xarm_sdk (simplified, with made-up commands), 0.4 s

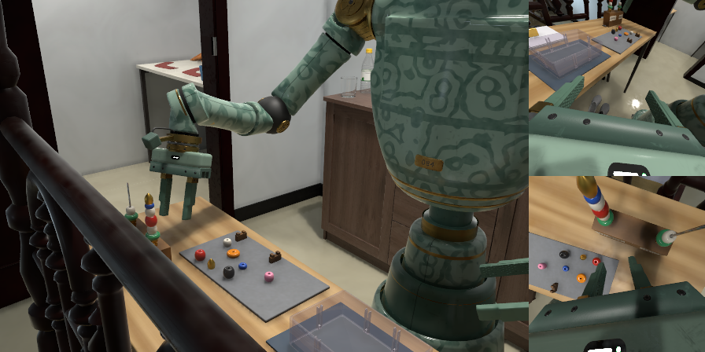R 551 -317 96, 32 14 -94, 40 -92 0, 41. L 355 212 75, 32 -87 -37, -94 -34 -2, 110. Base. Camera 1014 400 497, -66 -66 -36, -71 71 -1
right.set_servo_cartesian([550.7, -317.5, 96.5, 179.7, -20.3, 23.7])
right.set_gripper_position(314)
left.set_servo_cartesian([354.7, 212.5, 74.9, -177.4, -68.3, -72.7])
left.set_gripper_position(850)
base.move(0.0, 0.0, 0.0)

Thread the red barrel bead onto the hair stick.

right.set_servo_cartesian([538.2, -263.7, 65.4, 179.5, -20.3, 33.7])
left.set_servo_cartesian([354.4, 212.3, 75.2, -177.3, -68.3, -72.8])
base.move(-0.1, 0.1, 0.0)
